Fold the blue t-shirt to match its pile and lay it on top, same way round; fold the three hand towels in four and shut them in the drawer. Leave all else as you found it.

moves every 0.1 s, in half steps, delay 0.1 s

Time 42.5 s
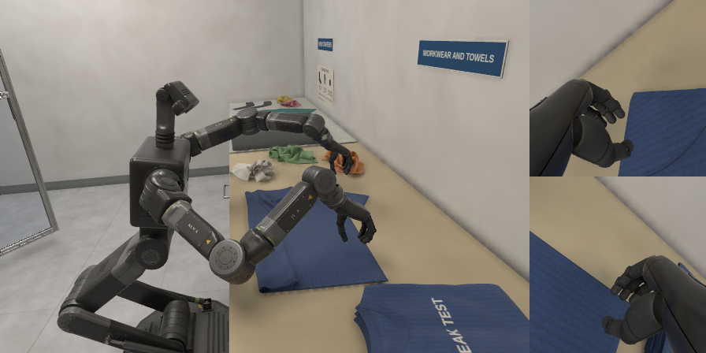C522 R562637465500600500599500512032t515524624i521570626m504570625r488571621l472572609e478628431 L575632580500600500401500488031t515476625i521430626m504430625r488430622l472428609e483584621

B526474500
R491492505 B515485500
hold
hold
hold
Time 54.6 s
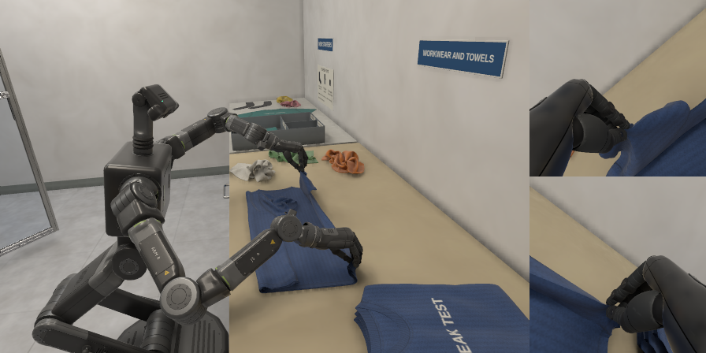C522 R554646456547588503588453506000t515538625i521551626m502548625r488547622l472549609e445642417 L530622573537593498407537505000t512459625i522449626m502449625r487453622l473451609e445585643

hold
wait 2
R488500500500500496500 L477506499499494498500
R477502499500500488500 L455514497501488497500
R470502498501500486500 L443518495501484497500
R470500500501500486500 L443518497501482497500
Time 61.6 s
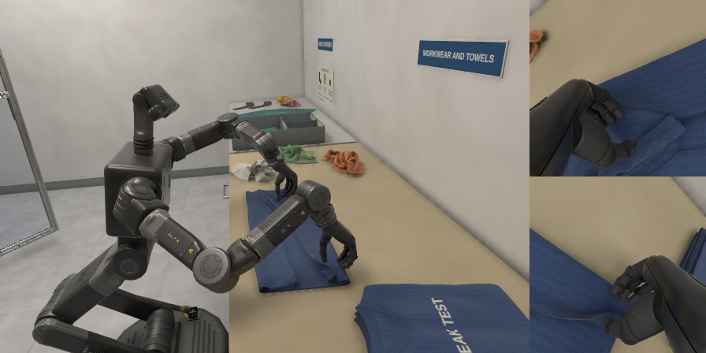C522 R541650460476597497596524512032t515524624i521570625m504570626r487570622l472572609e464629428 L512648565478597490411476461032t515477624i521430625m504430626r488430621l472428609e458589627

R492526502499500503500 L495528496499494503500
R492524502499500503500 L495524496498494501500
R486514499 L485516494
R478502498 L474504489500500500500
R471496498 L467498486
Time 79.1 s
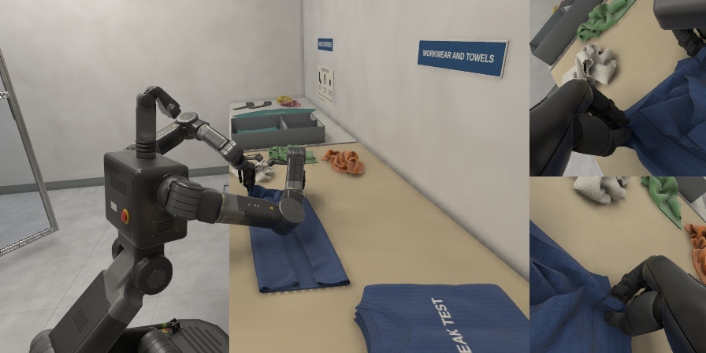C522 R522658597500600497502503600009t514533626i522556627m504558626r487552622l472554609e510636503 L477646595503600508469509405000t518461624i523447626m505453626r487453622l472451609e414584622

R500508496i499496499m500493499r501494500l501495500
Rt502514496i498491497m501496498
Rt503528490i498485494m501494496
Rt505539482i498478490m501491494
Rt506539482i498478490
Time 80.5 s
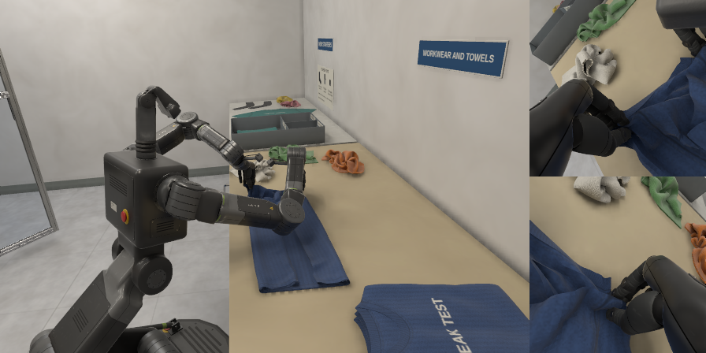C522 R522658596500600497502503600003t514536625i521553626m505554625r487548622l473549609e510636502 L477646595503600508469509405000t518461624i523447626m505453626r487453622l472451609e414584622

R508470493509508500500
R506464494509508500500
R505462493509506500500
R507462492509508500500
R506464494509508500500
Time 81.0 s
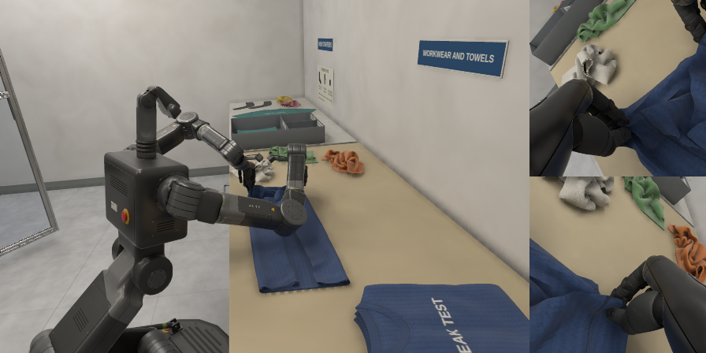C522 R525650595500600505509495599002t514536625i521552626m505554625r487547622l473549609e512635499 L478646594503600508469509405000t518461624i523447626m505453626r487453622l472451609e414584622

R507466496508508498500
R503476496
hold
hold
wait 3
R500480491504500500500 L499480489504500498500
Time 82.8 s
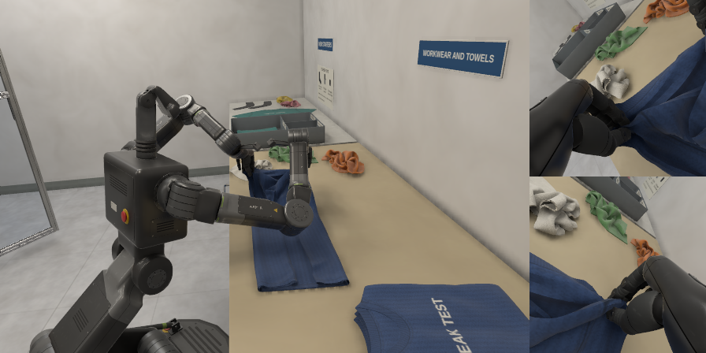C522 R528627585503598521516479597002t514536625i521552626m505555626r487547622l473549609e516630490 L479627585507598520470521407000t518461624i523447626m505453626r487453622l472451609e417565609

hold
hold
R496496497
B499499500
B497495500
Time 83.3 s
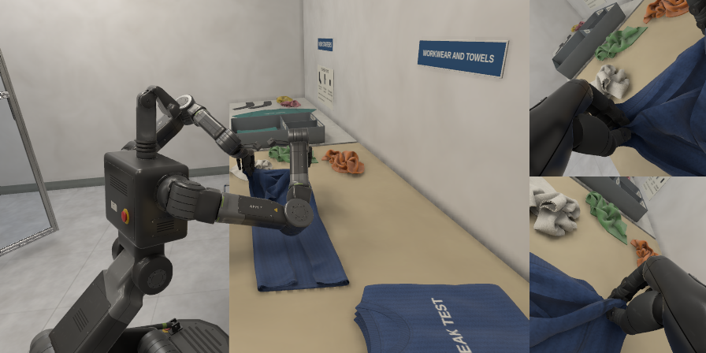C522 R528627586503598521515479597002t514536625i521552626m505555626r487547622l473549609e516630490 L479627585507598519470521407000t518461624i523447626m505453626r487453622l472451609e417565609

B492489500
B486481500
B481473500
B476465500
B472459500
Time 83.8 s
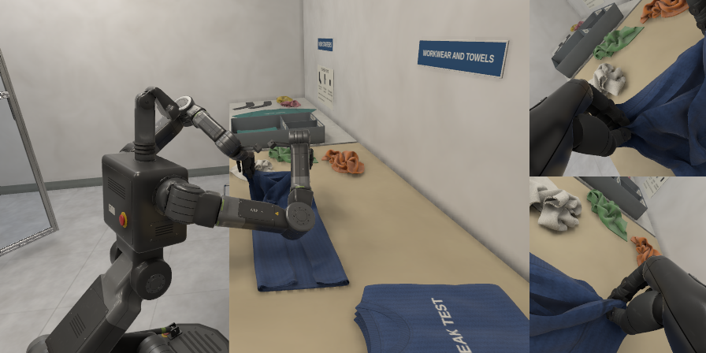C522 R529627576503598521515479597002t514536625i521552626m505555626r487547622l473549609e517630477 L480627575507598519470520407000t518461624i523447626m505453626r487453622l472451609e419565596

B468454500
B465449500
B462446500
B459442501
B458440500
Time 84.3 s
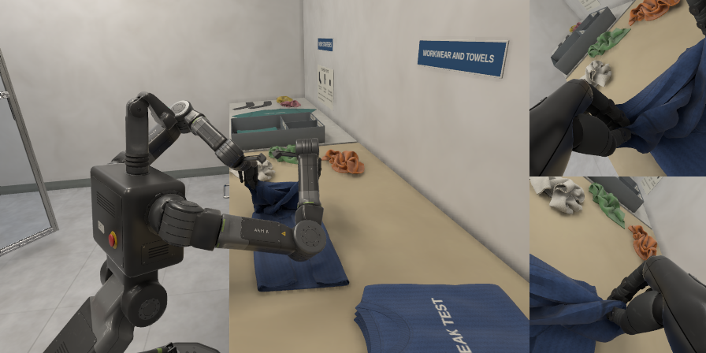C522 R533627545503598521515479597002t514537625i521552626m505555626r487546622l473549609e521630445 L484627544507598519470520407000t518461624i523447626m505453626r487453622l472451609e422565564

B457439500
B457439500
B458440501
B460442500
B462446500
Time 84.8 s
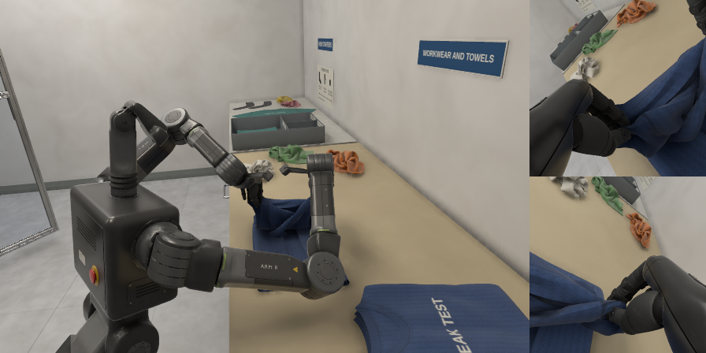C522 R538627507503598521515479597002t514537625i521552626m505555626r487546622l473549609e526630408 L488627506507598520470521407000t518461624i523447626m505453626r487453622l472451609e427565527

B464449500
B468454500
L496498500 B472460500
B477467500
L496500505500500500500 B481473500
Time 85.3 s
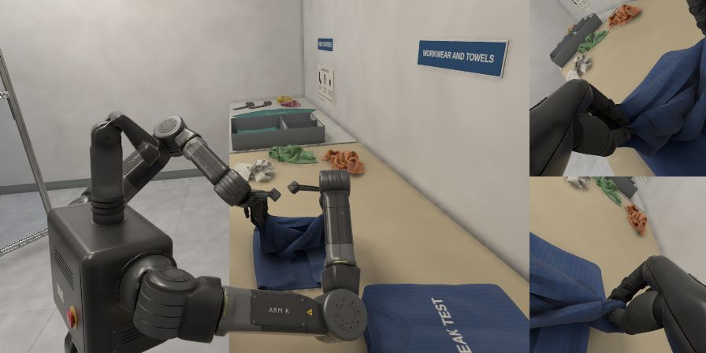C522 R541627478503598521515479597002t514537625i521552626m505555626r487546622l473549609e529630381 L492627477507598520470521407000t518461624i523447626m505453626r487453622l472451609e430565500

B487481500
B492488500
hold
hold
hold
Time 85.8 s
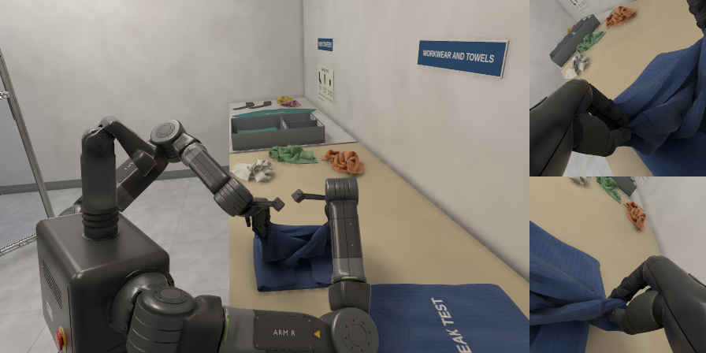C522 R542627470503598521515479597002t514537625i521552626m505555626r487546622l473549609e530630375 L493627469506598520470521407000t518461624i523447626m505453626r487453622l472451609e431565493

hold
hold
hold
hold
hold
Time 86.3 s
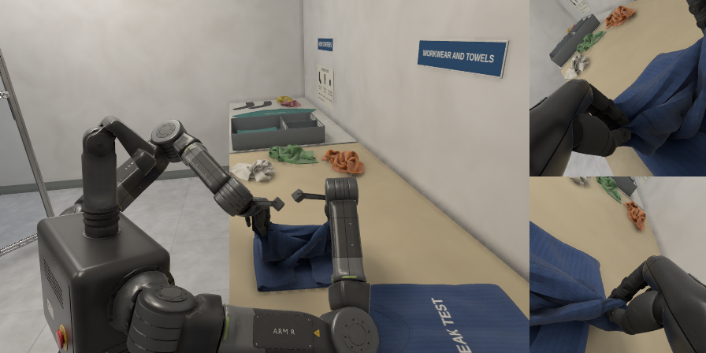C522 R542627470503598521515479597002t514537625i521552626m505555626r487546622l473549609e530630374 L493627469506598520470521407000t518461624i523447626m505453626r487453622l472451609e431565493

R495480512504500500500 L495478512505500497500e487476493
R494462522510500497500 L494460522510500497500e475456488
R493450529512500498500 L490446528511500496500e469454490
R493452529512500498500 L490448528511500496500
R493456529512500498500 L491450530513500495500
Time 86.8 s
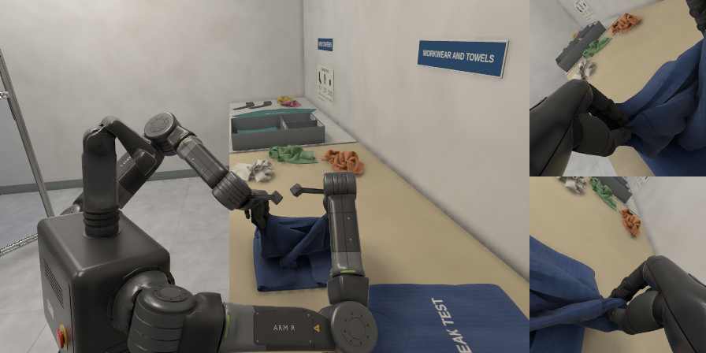C522 R542620475504596527515473595002t514537625i521552626m505555626r487546622l473549609e530628379 L492619474509596526470527408000t518461624i523446626m505453626r487453622l472451609e426557491

R495454528514502497500 L493450529513500495500
R495454528514502497500 L493450529511500496500
R493454529512500498500 L492450527511500496500
R493454529512500498500 L491448530513500495500
R494454531512500498500t506536482 L490450531513500495500e472478499
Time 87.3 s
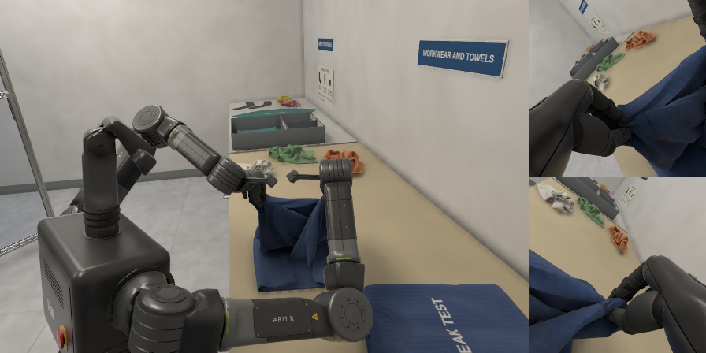C522 R541609483506593537515462591002t514537625i521553626m505555626r488546621l473549609e530624385 L491607481512593536471538412000t518461624i523446626m505453626r487453622l472451609e419552492

R492460536511500496500 L491458537511500496500
R492466543511500496500 L491464542510500497500
R490470549511500499500 L491468546510500497500
R491468550511500499500 L492466548510500497500
R491468550510500497500 L491466546510500497500
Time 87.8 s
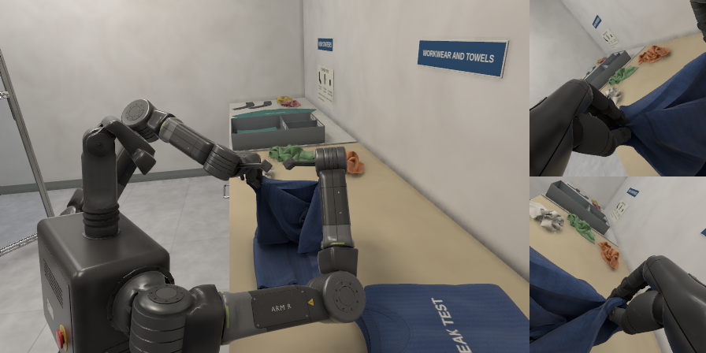C522 R539600493507588546514453587002t514537624i521553626m505555626r488546621l473549609e527620394 L490597492515588544473547416000t518461624i523446626m505453626r487453622l472451609e412549495

R492468548510502497500 L489466547510500497500
R492470548511502499500 L489466547510500497500e471494509
R490470549511500499500 L491468546510500497500
R492470548510500497500 L493466545511500494500
R492468548510500497500 L491468546510500497500
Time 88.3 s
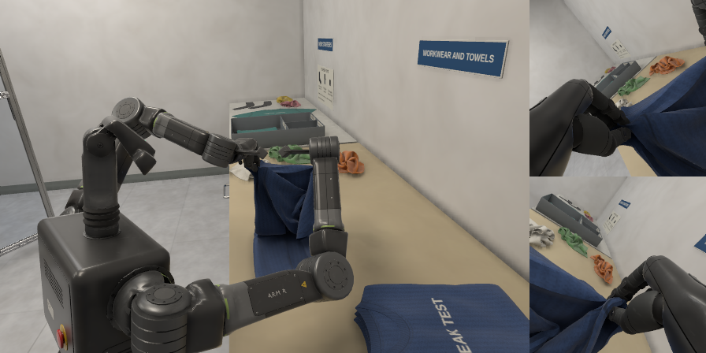C522 R538593507508584553513446583002t514537624i521553626m505556626r488546621l473549609e523615403 L488589504517584551474554420000t518461624i523446627m505453626r487453622l472451609e404548498

R493480545508500498500 L492478543508500498500
R492490543506500499500m500488494 L493488541505500497500
R494496542506502499500 L493496541504500498500
R494496542506502499500 L493496541504500498500
R492496543 L493494541
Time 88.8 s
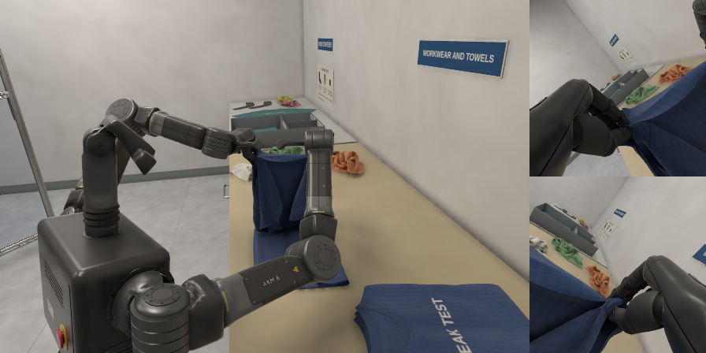C522 R536589519509581558513441580002t514538624i521553626m504556626r488545621l473549609e518611411 L487585516518581556475559423000t518460624i523446627m505453626r487453622l472451609e399550502

R492494543504500500500 L494494540504500498500
R494494542506500499500 L494494540506500499500
R495498541 L493498541
R494506540 L493506538
R493516541e477478524 L492516539
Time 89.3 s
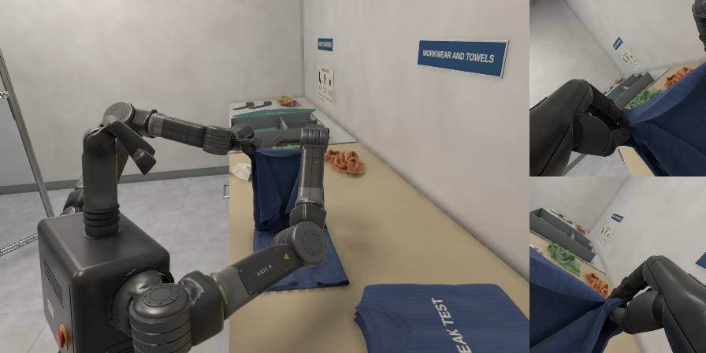C522 R535589530510579560512439578002t514538624i521553626m504556626r488545621l473549609e512607419 L485585527519579558475561425000t518460624i523446627m505453626r487453622l472451609e394553506

R493522541e479474520 L494520540
R496520534e480474518 L495520537
R495512521e484484513 L496512523
hold
hold
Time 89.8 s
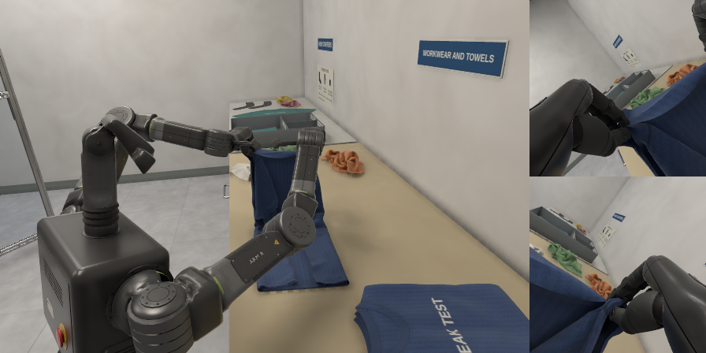C522 R533594540510579560512439578002t514538624i521553626m504556626r488545621l473549609e508602422 L484590536519579558475561425000t518460624i523446627m505453626r487453622l472451609e392556509

hold
hold
hold
hold
R501496493 L500496496
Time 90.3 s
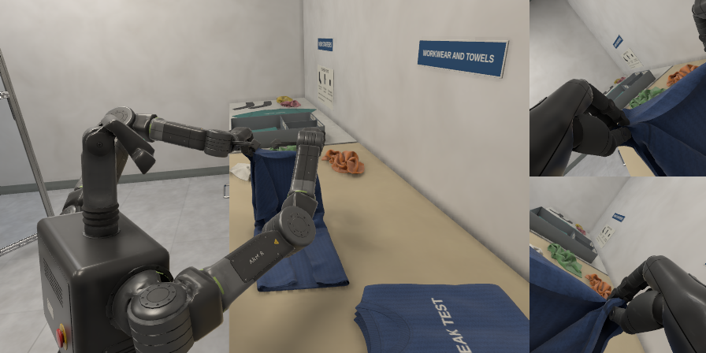C522 R534594539510579561513439578002t514538624i521553626m504556626r488545621l473549609e508602422 L484590536519579558475561425000t518460624i523446627m505453626r487453622l472451609e392556509

L502496495
hold
hold
hold
hold
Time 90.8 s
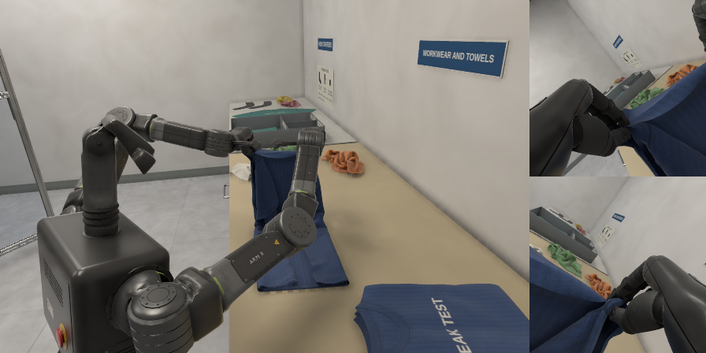C522 R534594539510579561513439578002t514538624i521553626m504556626r488545621l473549609e509602422 L484590535519579558475561425000t518460624i523446627m505453626r487453622l472451609e392556509

hold
hold
hold
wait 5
R502500478498500501500 L503504476
R505504459 L505510454497500499500
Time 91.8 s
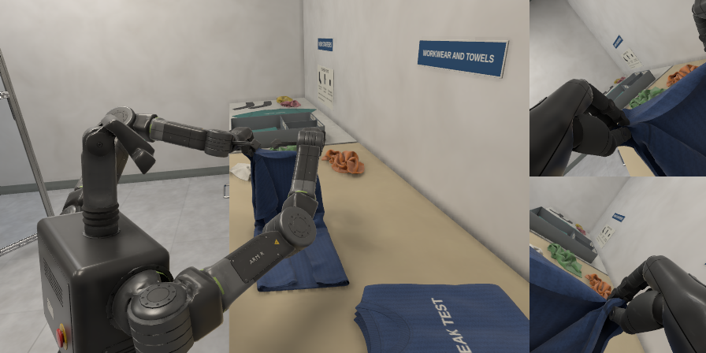C522 R534594538510579560513439578002t514538624i521553626m504556626r488545621l473549609e510603421 L484590535519579558475561425000t518460624i523446627m505453626r487453622l472451609e393556509

R509508445496500500500 L508516439496500500500
R507510446496500500500 L507516442495500503500
R504518450494500501500 L505524447495498503500
R504528452492500502500 L503532451495498503500e531500490
R505532454491500500500 L504538452495500503500e533502489
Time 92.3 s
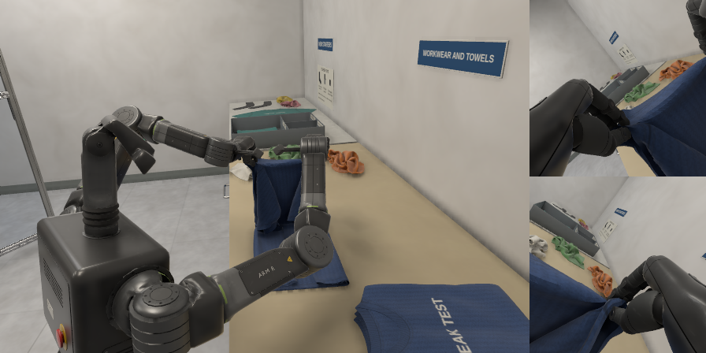C522 R535599526509582557513443581002t514538624i521553626m504556626r488545621l473549609e518611411 L486596521518582555475558422000t518460624i523446627m505453626r487453622l472451609e400555506

R505534454491500500500 L505536454e531502490
R505532454492498502500 L506536453496500502500
R505532454490498503500 L505536451494500501500
R505534454490500503500 L505538451494500501500
R504534457491500500500 L505538454495500503500
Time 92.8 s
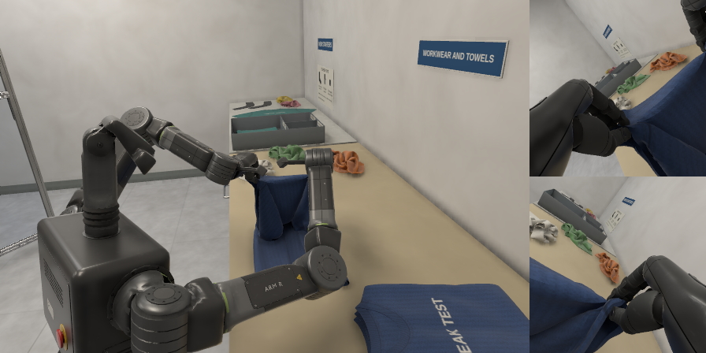C522 R537608514508586550514449585002t514537624i521553626m504556626r488545621l473549609e523618402 L488606509517584551474554420000t518460624i523446627m505453626r487453622l472451609e408557504

R504534457491500500500 L503536455496500502500
R504532457492500502500 L504536452496500502500e537506484
R504532457490500503500 L504536452496500500500e537498475
R505534454490500503500 L505538454494500501500e537492468
R503534455491500500500 L503538455495500503500e536498474
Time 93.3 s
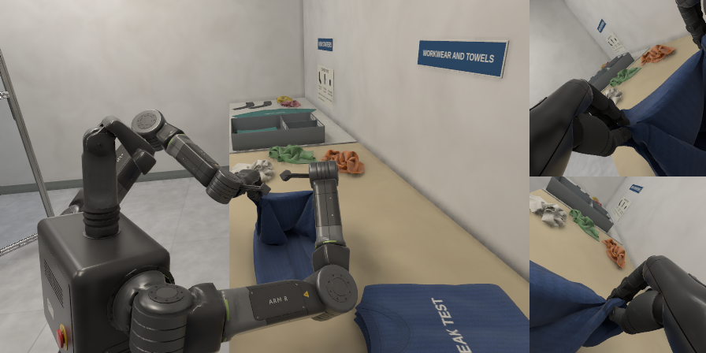C522 R538617503507590543515456589002t514537624i521553626m504556626r488545621l473549609e527624393 L489617497516586548473550418000t518460624i523446627m505453626r487453622l472451609e418558499

R504532457491500500500 L503536455495500503500e539510479
R504534457491500500500 L505538454495500503500e541518482
R505530459492500502500 L505534459494500501500
R502520474 L501520472
hold
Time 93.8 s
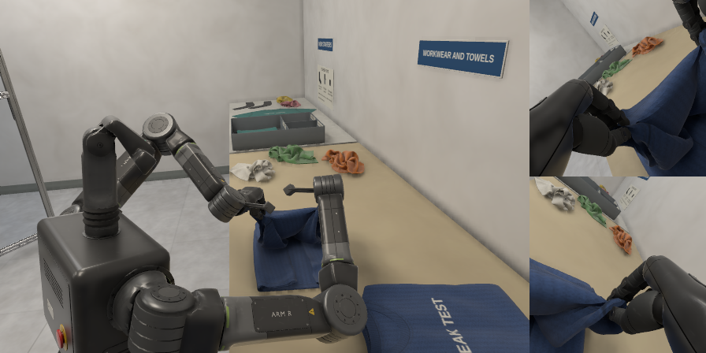C522 R540626493506592538515462591002t514537624i521553626m504556626r488545621l473549609e528628385 L491626487515588544472547416000t518460624i523446626m505453626r487453622l472451609e426560494

R496498500
L496498502
hold
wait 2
L496498502
R498498501
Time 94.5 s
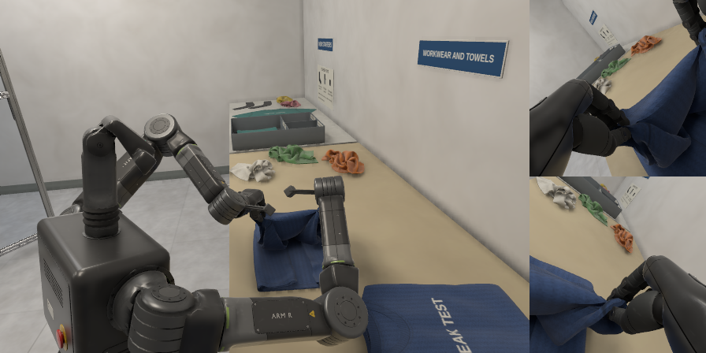C522 R540626493506593537515462591002t514537624i521553626m504556626r488545621l473549609e528628385 L491626487515589544472547416000t518460624i523446626m505453626r487453622l472451609e426561495

hold
hold
R497496499
hold
Re507484496
Re515466485
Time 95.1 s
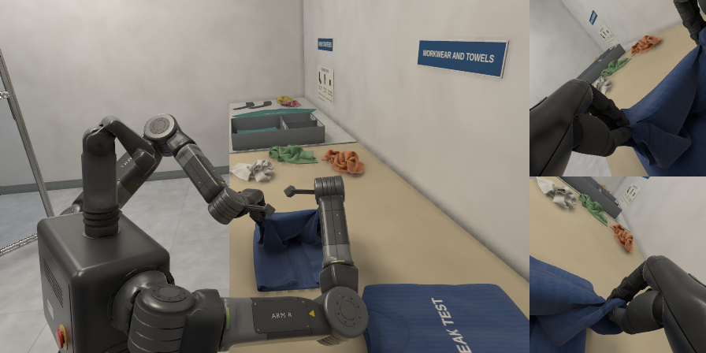C522 R539626493506593537515462591002t514537624i521553626m504556626r488545621l473549609e529627384 L490626487515589544472547416000t518460624i523446626m505453626r487453622l472451609e426561495

Re520450478
Re518446479
R497498499e516446480
R496500500498498501500e515436478
Re514432479
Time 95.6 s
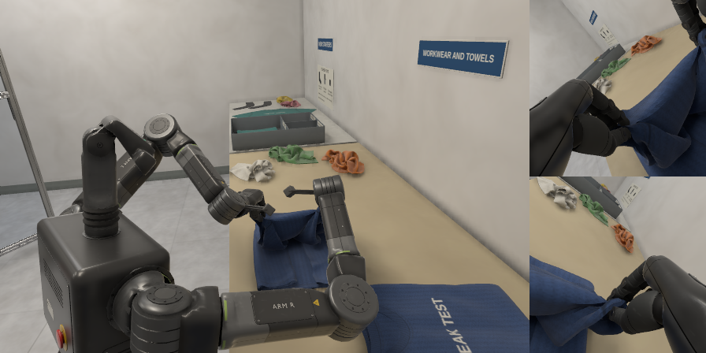C522 R540626493506593537515463592002t514537624i521553626m504556626r488545621l473549609e533614378 L490626487515589544472547416000t518460624i523446626m505453626r487453622l472451609e426561495

R497496499500500500500e508446486
Re505452488
hold
hold
hold
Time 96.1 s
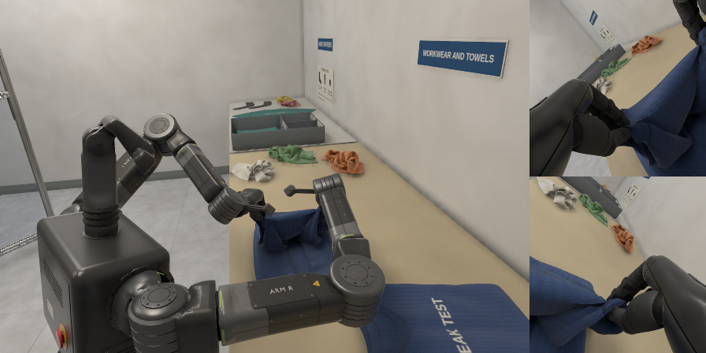C522 R539626493506593537515462592002t514537624i521553626m504556626r488545621l473549609e534605376 L490626487515588544472547416000t518460624i523446626m505453626r487453622l472451609e426560495

hold
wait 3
R499508487 L499508485
R501520472 L500520470
R505526463 L502528462498500501500
R503526464 L502526462496500502500
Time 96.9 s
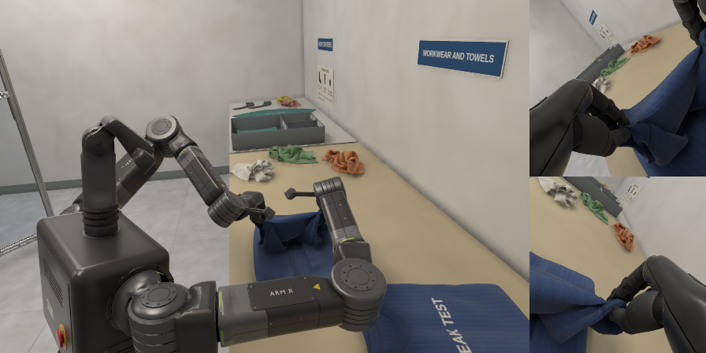C522 R540629490506593537515463592002t514537624i521553626m504556626r488545621l473549609e535607371 L491629483515589544472547416000t518460624i523446626m505453626r487453622l472451609e430563492

R501524465 L501524465
R501526465 L501526465496500500500
R502526467e501506465 L501526465
R502526467 L502526462e532530483
R501524465 L502526462498500501500e532544492
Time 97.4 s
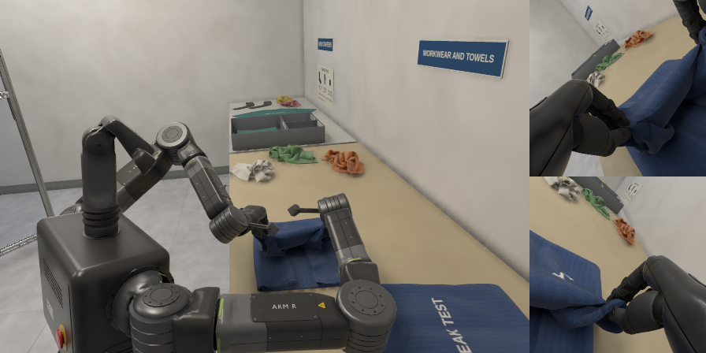C522 R541636481506593537515462591002t514537624i521553626m504556626r488545621l473549609e536610362 L492636474514590542472544415000t518460624i523446626m505453626r487453622l472451609e438568488

R503526464 L501526465496500502500e531554499
R504526466 L501526465e528558501
R502526467 L501526465496500500500e527552492
R501526465 L500526463
R502524467 L500524466
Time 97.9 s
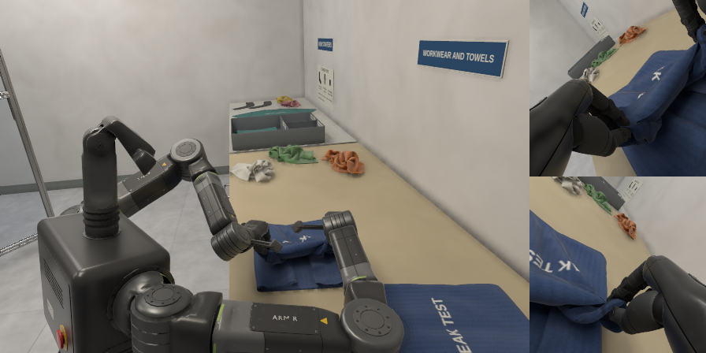C522 R543643472506593537515462591002t514537624i521553626m504556626r488545621l473549609e535613353 L493643465513591539472541413000t518460624i523446626m505453626r487453622l472451609e445580486

R500512479 L499514478498500501500
hold
L498498501
hold
L497498499
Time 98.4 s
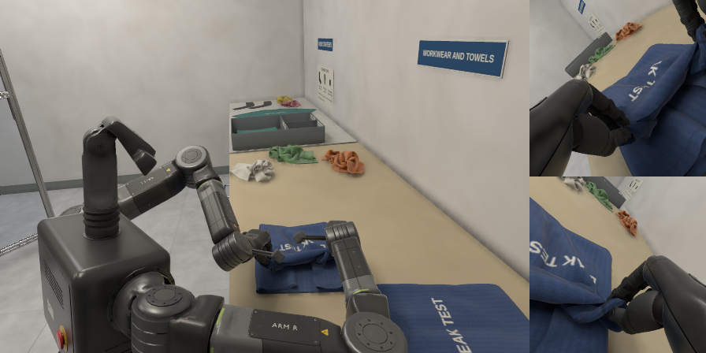C522 R543646468506593537515462592002t514537624i521553626m504556626r488545621l473549609e535614350 L494646461513591538472540413000t518460624i523446626m505453626r487453622l472451609e447582484

hold
R500502496 L496502497
R500512491 L493512495498500501500
R500520488 L491520491
R500522488 L491522491496500500500
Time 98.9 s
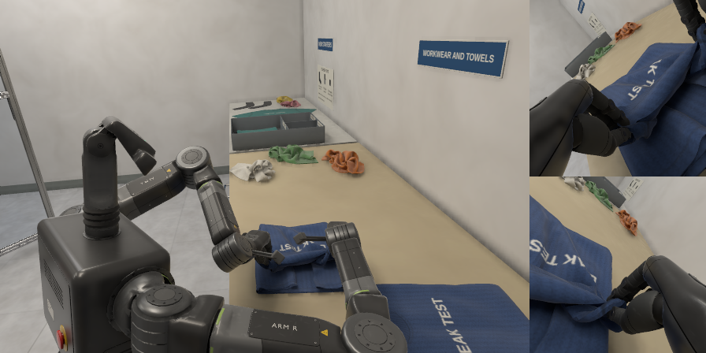C522 R543648467506593537515463592002t514537624i521553626m504556626r488545621l473549609e534615349 L493647460512592538472540413000t518460624i523446626m505453626r487453622l472451609e447584484

R500520488 L491520491
R502520487 L491520491496500502500
R500516488 L492518493
hold
R499502498
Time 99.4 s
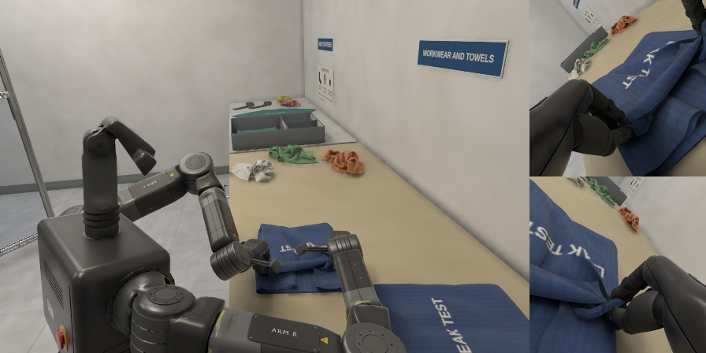C522 R544653464506593537515462591002t514537624i521553626m504556626r488545621l473549609e534617346 L492653458511593536471538412000t518460624i523446627m505453626r487453622l472451609e449587484

hold
L497498499
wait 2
Rt505531486i498481492m501491496r500502500l499502500 Lt501472486i497518492m500506496r500497500l500497501
R497496499497500499500t503512495i500500499m500502498r499511501l497512501 L497496499t498491495i498503497m499492499r499489501l498488501
R499494498t501490500i499513500m500511499r499521503l498519501 L496494497497500499500t497511500i500488500m499481500r499480500l499481501
R497494499t500484500i498518499m500514499r499523502l500518500 Lt497519501i502485499m499479501r500480500l500481500
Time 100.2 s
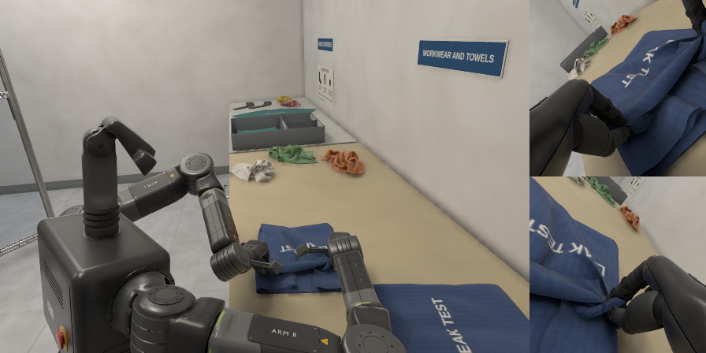C522 R544652464506593536514463592006t515537624i522557627m504561625r487555622l470560610e534616346 L492653458512593535471537412002t517460623i520442626m504444625r487442622l471440610e449587484

R497494499498500501500t500481500i499517498m500513499r501516499l501510499 L497496499t498522502i501484499m500486500l501489499
Rt500489500i500510499m500507500r501508498l501507499 L497494499498500501500t499512501i500491499m500492500r501493499l501493499
R497494499498500501500t500497500i500503500m500502500l501505499 Lt500503500i500497500l501496499
R496494497497500499500t500501500i500499500 L497494499498500501500i500501500m500498500l501497500
R496492497497500499500t500502500 L497496499498500501500r500499500
